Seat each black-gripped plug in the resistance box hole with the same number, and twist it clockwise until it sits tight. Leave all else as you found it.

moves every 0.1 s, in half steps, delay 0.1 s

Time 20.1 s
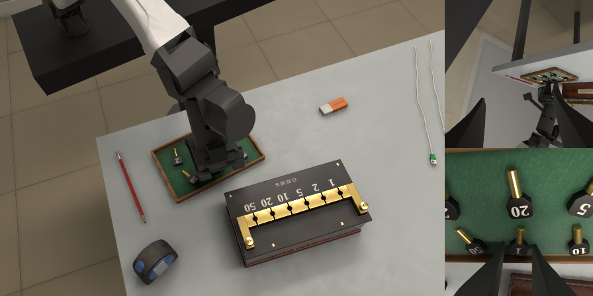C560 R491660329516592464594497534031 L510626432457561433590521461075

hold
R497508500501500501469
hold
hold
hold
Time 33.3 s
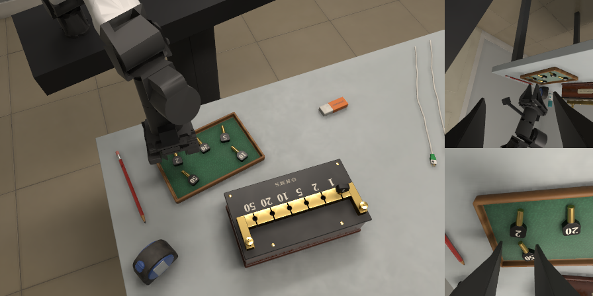C560 R472654335514592464596497529036 L510626432457561433590521461075

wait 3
R496524502503500500500
R495542503504500501495
R493542505
R496526502
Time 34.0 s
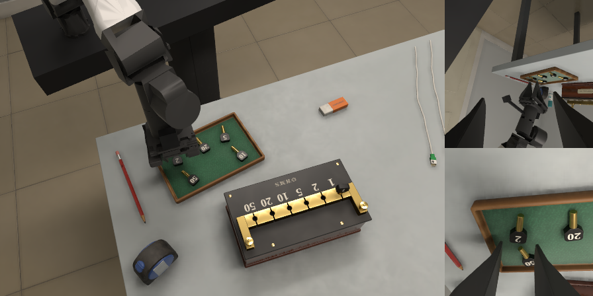C560 R472658335514593465596497529032 L510626432457561433590521461075

R497512500
hold
hold
R497506503500500500469
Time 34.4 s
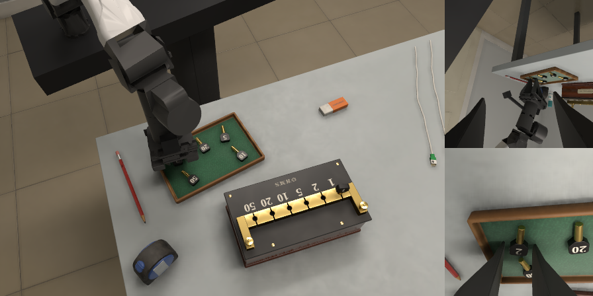C560 R471660335513593465596497528031 L510626432457561433590521461075

hold
R494508500501500501500
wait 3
R500482500499496499500
R507456495491492495500
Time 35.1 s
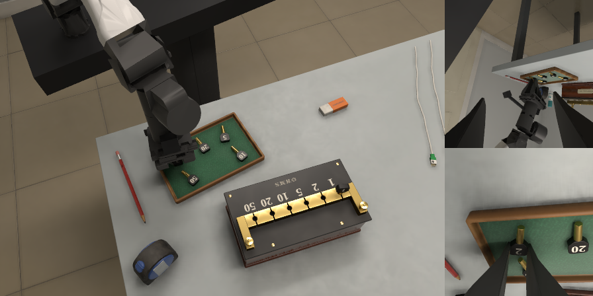C560 R472660335514593465596497529019 L510626432457561433590521461075

R528428487482488490500
R547414477475484483500
R568412472471482482500
R582416468469480481500
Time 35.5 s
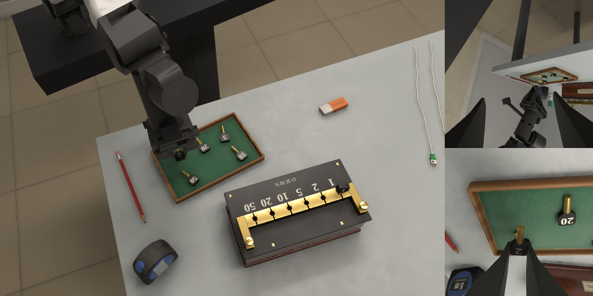C560 R476650333522588458593494536019 L510626432457561433590521461075

R590428465471480482500
R594438463469480481500
R598446461469480481500
R601456461471480482500
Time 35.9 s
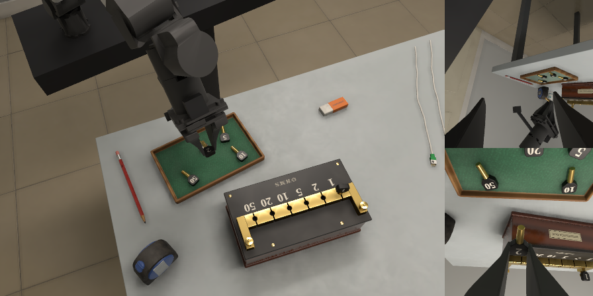C560 R493636327539575446587491549019 L510626432457561433590521461075

R604464458471480482500
R602470457471480482500
R602478454472480483500
R605484451471480482500
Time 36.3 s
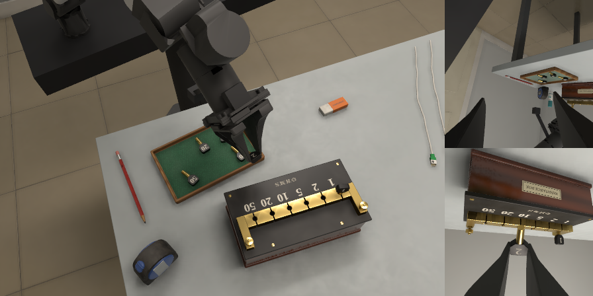C560 R512628319555557439578492562019 L510626432457561433590521461075

R606490447471478482500
R596498449472480483500
R579506453476482484500
R560514460481486488500
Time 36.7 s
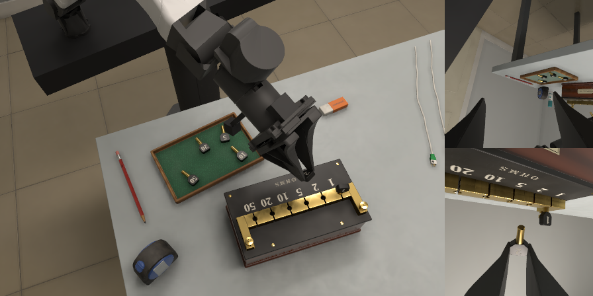C560 R532626309569537438568496573019 L510626432457561433590521461075

R542516476488490492500
R522512487
hold
hold
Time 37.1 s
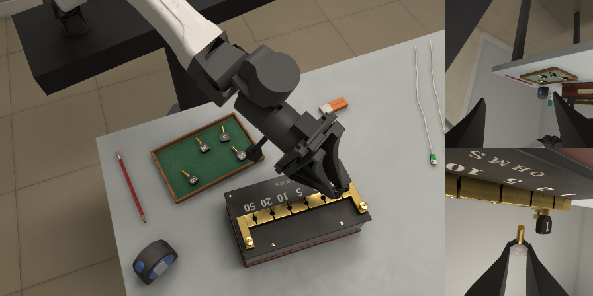C560 R540628303574528439564498577019 L510626432457561433590521461075

R504500498
hold
hold
R499502501494500492509
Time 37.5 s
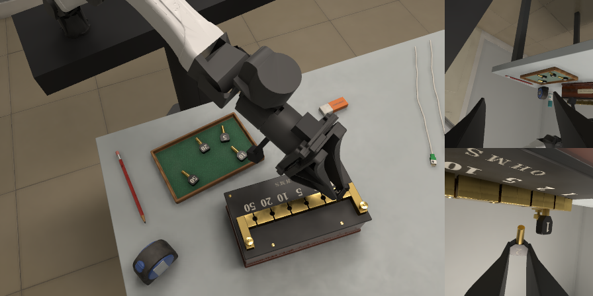C560 R540628303575528439563498577019 L510626432457561433590521461075

R498506506488500484500
R492524506486500482500
R492532503486500485500
R496522502488500487500
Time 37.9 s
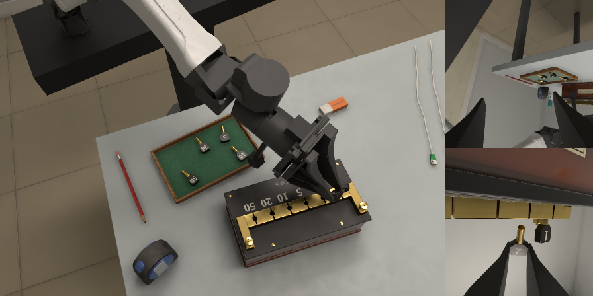C560 R540632304576519438563498577020 L510626432457561433590521461075

R498524506492500491500
R499536507
R496546502504500504500
R495560503510500509500
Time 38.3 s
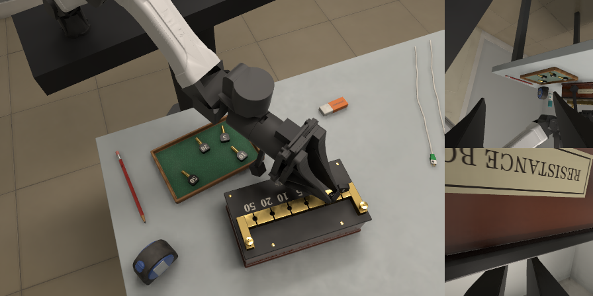C560 R540633304577507437564499577020 L510626432457561433590521461075

R496572507512498513500
R491576508515500516500
R490578515518498519500
R478578518523488523500
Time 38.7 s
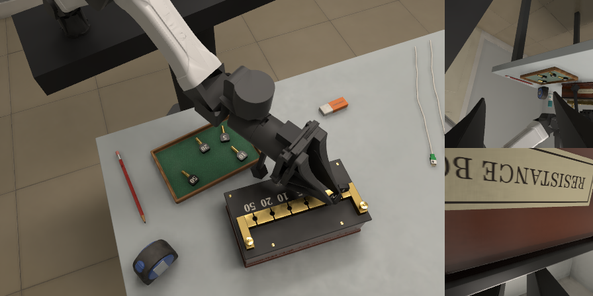C560 R540634304577507437563499577020 L510626432457561433590521461075

R475578528527478530500
R471572533532470533500
R469568532533466538500
R471564530533466538500
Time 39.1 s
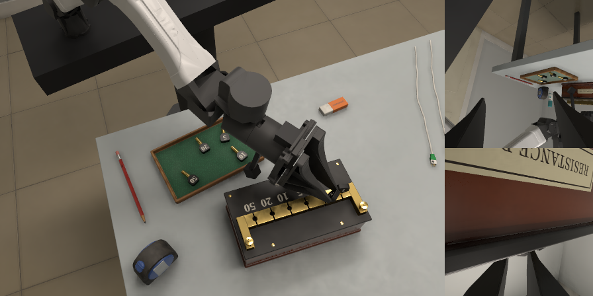C560 R538633304583514447554499584020 L510626432457561433590521461075

R470562527532468536500
R473564524527478530500
R481566521521488521500
R484574518518496519500
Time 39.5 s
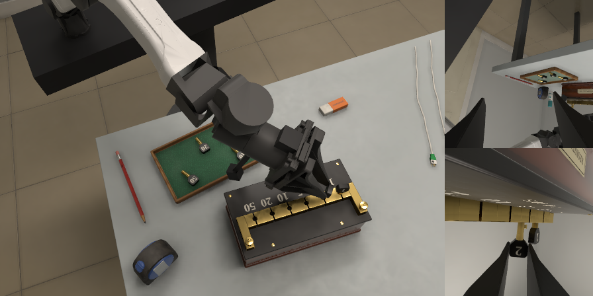C560 R536633306589530466536499593020 L510626432457561433590521461075

R484580515
R481578515
R485564516
hold
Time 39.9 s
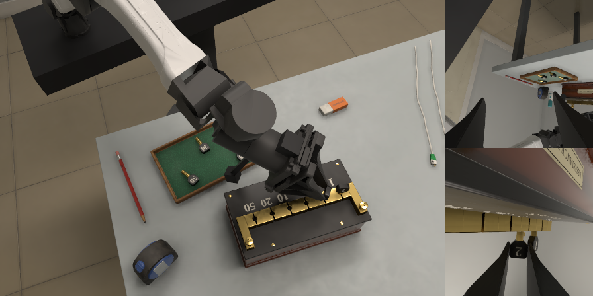C560 R536635306589533468535499594020 L510626432457561433590521461075

R482564514
R481566515
R477574520516500515500
R473582521518502519500
R472584523
R471578520
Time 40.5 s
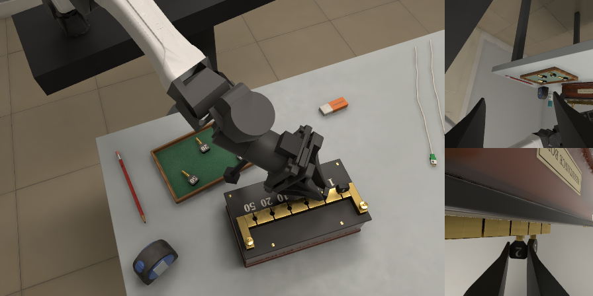C560 R536636306588533467535499594020 L510626432457561433590521461075

hold
hold
R477580523520516520490
R482584524520530520500
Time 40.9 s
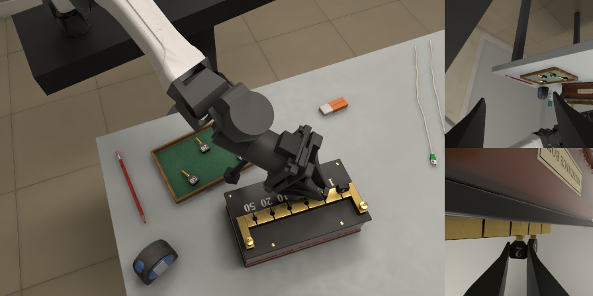C560 R536636307589533467535500594020 L510626432457561433590521461075

R477586520518540522500
R477588520518542522500
R477588520517544520500
R476588518515544522500
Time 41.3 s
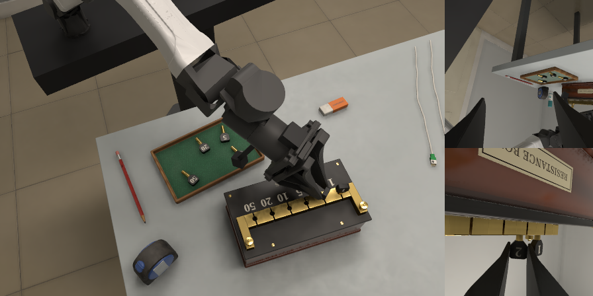C560 R537636307578534447557499582019 L510626432457561433590521461075

R476586518515544522500
R476586518515542522500
R476584518515534522500
R476582518515524522500
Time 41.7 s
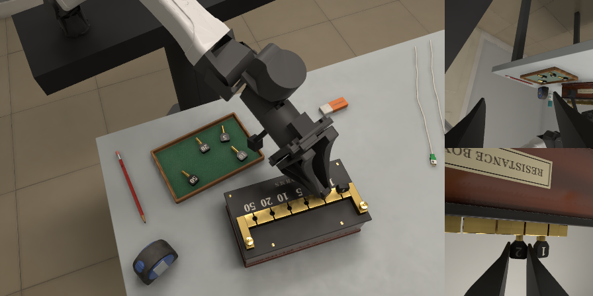C560 R537637307560534427578498563019 L510626432457561433590521461075

R476582518515512522500
hold
hold
R478574515509502516509
R482566514502502513500
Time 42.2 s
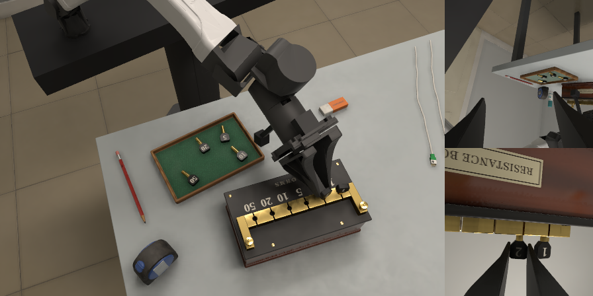C560 R537636307554534423582498557019 L510626432457561433590521461075

R482566511498502509500
R482566511495500506500
R485568511498498506500
R485568511499498507500
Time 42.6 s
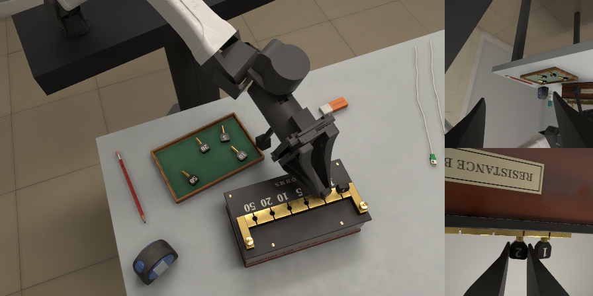C560 R537636307554525420583499556020 L510626432457561433590521461075

hold
hold
R485566511511500515500
hold
R485568511511502515490
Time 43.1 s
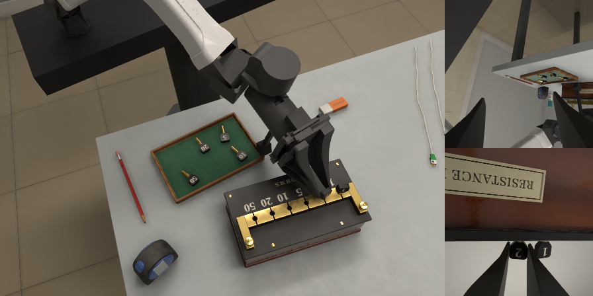C560 R537636307555518419583499556020 L510626432457561433590521461075

R484576512511512518500
R481582512514522520500
R479580511513532522500
R479578511513538522500
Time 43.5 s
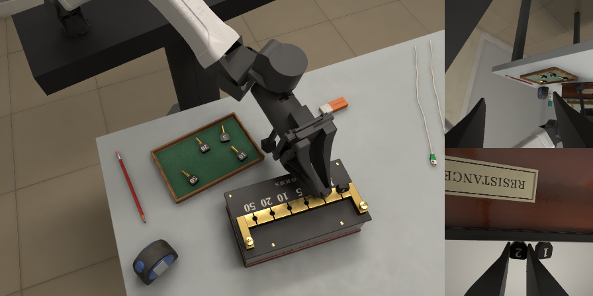C560 R537637307547518414588499548019 L510626432457561433590521461075

R481576510511542521500
R484574509511542521500
R484570509511536521500
R483568507511528521500
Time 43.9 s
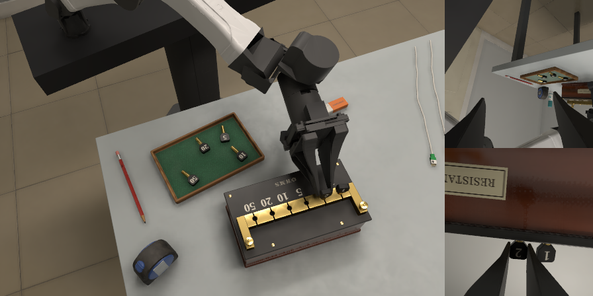C560 R537637306521519404598498521019 L510626432457561433590521461075

R485568508510518519500
R485566511510514519500
hold
hold
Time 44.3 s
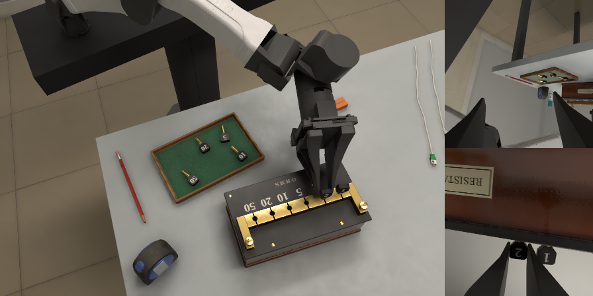C560 R537637306509519402600499509019 L510626432457561433590521461075

hold
R492532506505502507500
R499504501500504500510
R497502500500504500506
R499502499
hold
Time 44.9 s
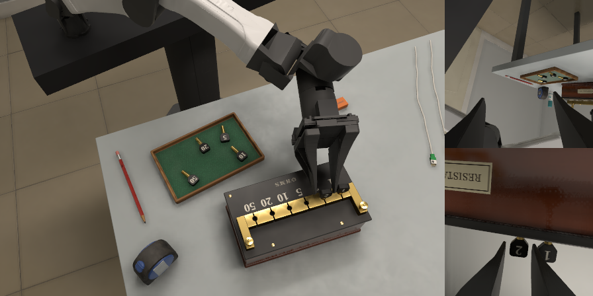C560 R537635306507518402600498507029 L510626432457561433590521461075

R502506504500500500500
R500494516499494499500
R496486529501490501500
R484476548514490502500
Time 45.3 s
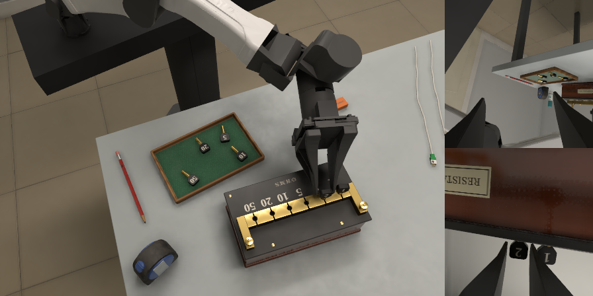C560 R537636307509519402600498508025 L510626432457561433590521461075

R474466562526494501511
R457472569534496501500
R447486568536496502500
R440502567539496505500
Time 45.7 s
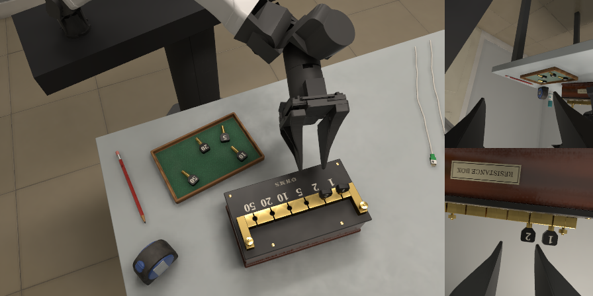C560 R532633317513533407599499513036 L510626432457561433590521461075

R439514566540496506500
R437516562539496505500
R433516558537498506500
R431518554537498506500
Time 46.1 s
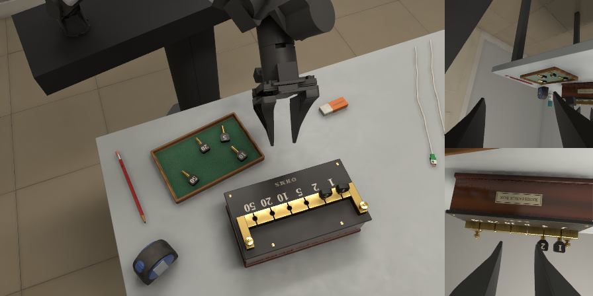C560 R520635330514557419599499516036 L510626432457561433590521461075

R434522551537498503500
R434528551537498503500
R435534549537498503500
R440544543539496505500
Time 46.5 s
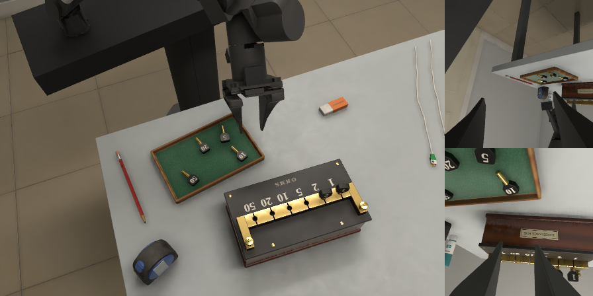C560 R507640340512576436598499517036 L510626432457561433590521461075

R447554539539496505500
R462552528531498504500
R474546517524500503500
R486536509517500502500
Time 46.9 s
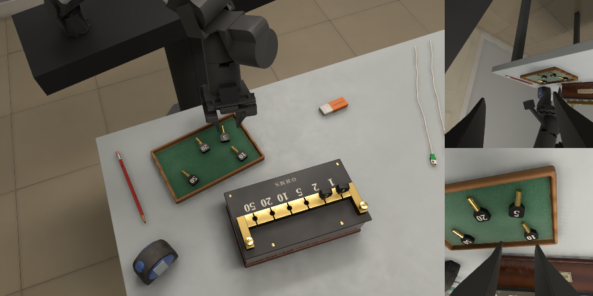C560 R497649347511589456598498519036 L510626432457561433590521461075

R492526506511498502500
hold
hold
R499504499
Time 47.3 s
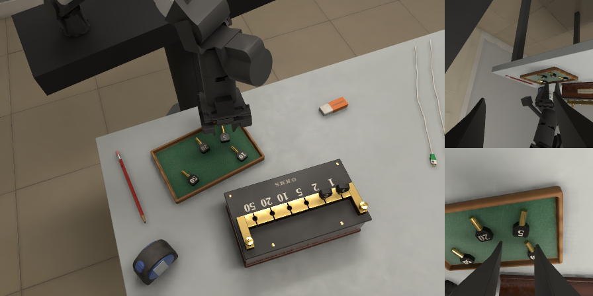C560 R496654348510592463598497520036 L510626432457561433590521461075

R499504499501500501500
hold
hold
R500522500503502500500
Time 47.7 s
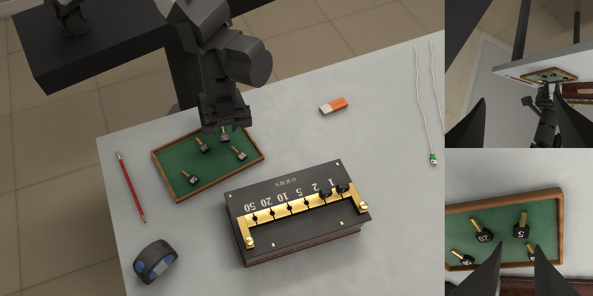C560 R496654348510593464598497520036 L510626432457561433590521461075

R501540501503504500495
R501542501
R497530500
hold
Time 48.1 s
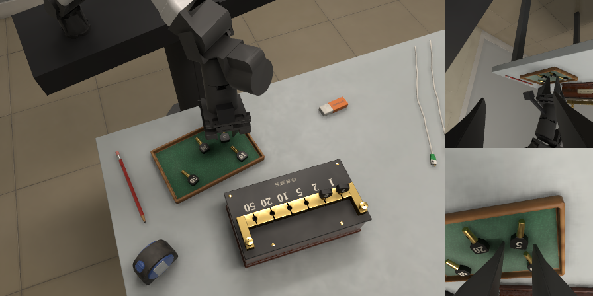C560 R496659348510593464598497518031 L510626432457561433590521461075

R497508500
R497508500501500501469
hold
hold
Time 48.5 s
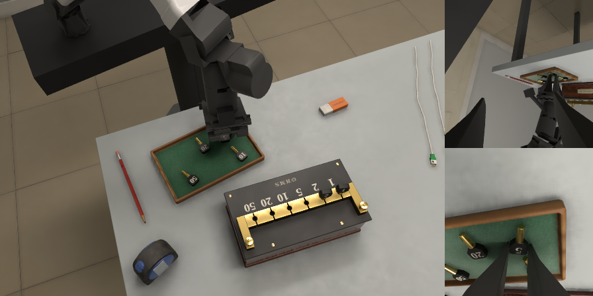C560 R496660348510593464598496518019 L510626432457561433590521461075

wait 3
R499486499497496497500
R502462494490492494500
R509436484480486490500
R517420469474482485500
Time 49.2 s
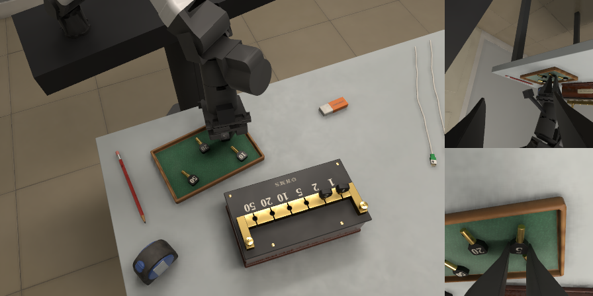C560 R497658348513592462598495521019 L510626432457561433590521461075

R530414460469478483500
R541420456469476483500
R542430446469476483500
R548438443469476483500
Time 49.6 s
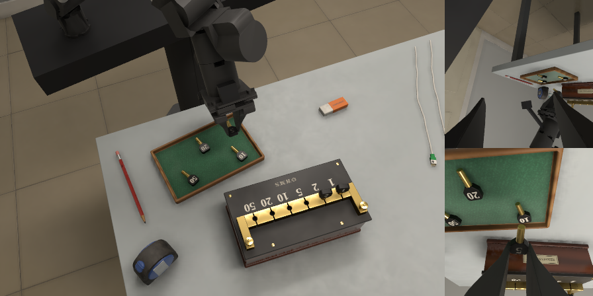C560 R501643341527581449593491535019 L510626432457561433590521461075

R551440436469476483500
R555442431468478482500
R558454428469478481500
R557466430471478482500
